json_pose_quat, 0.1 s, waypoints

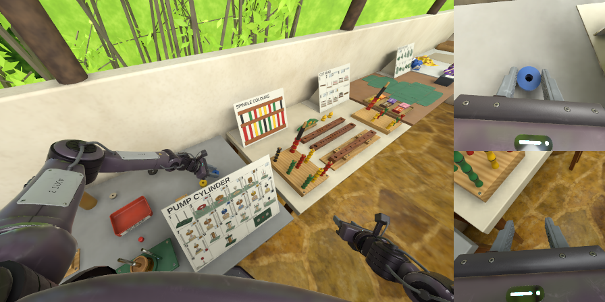R 368 -422 97, 68 -18 -71, -25 -97 0, 50. L 592 119 26, 27 -65 -71, -92 -38 0, 38. Base. Camera 134 7 711, 67 7 -74, 10 -99 0
{"right": {"position": [0.368, -0.422, 0.097], "rotation": [0.047, 0.916, -0.119, 0.380], "gripper": 0.050}, "left": {"position": [0.592, 0.119, 0.026], "rotation": [0.212, 0.768, -0.513, 0.318], "gripper": 0.038}, "base": [0.000, 0.000, 0.000]}

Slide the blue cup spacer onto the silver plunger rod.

{"right": {"rotation": [0.050, 0.917, -0.116, 0.379]}, "left": {"position": [0.593, 0.119, 0.036], "rotation": [0.213, 0.766, -0.517, 0.317], "gripper": 0.029}}
